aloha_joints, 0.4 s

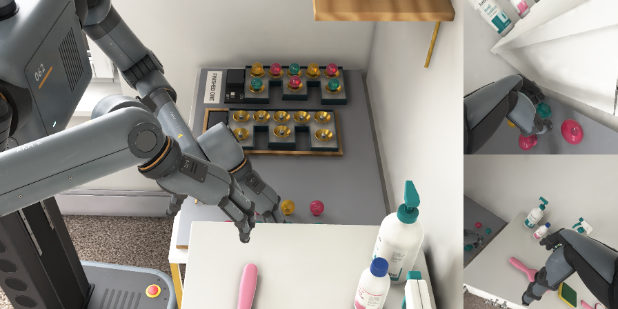R joints 71 111 -58 131 -92 61 -135, 450 -242 1161, -1 -1 -100, 100 1 -1, 96, tips 17 -13 122, 29 106 123, 6 107 125, -18 107 121. L joints 15 22 -52 103 3 -63 38, 498 -7 830, 0 0 -100, -91 41 0, 46, tips 17 -16 123, 26 -78 125, 6 -78 124, -13 -40 67. Torso joints 726. Camera 586 -766 1850, -13 68 -72, 99 15 -3
[0.265, 0.375, -0.915, 1.793, 0.054, -1.106, 0.664, 0.48, 0.017, -0.016, 0.123, 0.026, -0.078, 0.125, 0.006, -0.078, 0.124, -0.013, -0.040, 0.067, 1.245, 1.938, -1.017, 2.281, -1.610, 1.068, -2.351, 1.00, 0.017, -0.013, 0.122, 0.029, 0.106, 0.123, 0.006, 0.107, 0.125, -0.018, 0.107, 0.121, 0.726]

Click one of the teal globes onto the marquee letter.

[0.265, 0.376, -0.915, 1.793, 0.054, -1.106, 0.664, 0.30, 0.017, -0.021, 0.123, 0.026, -0.072, 0.125, 0.006, -0.073, 0.125, -0.013, -0.040, 0.066, 1.245, 1.939, -1.017, 2.281, -1.610, 1.067, -2.351, 1.00, 0.017, -0.013, 0.122, 0.029, 0.106, 0.124, 0.006, 0.107, 0.125, -0.018, 0.107, 0.121, 0.726]
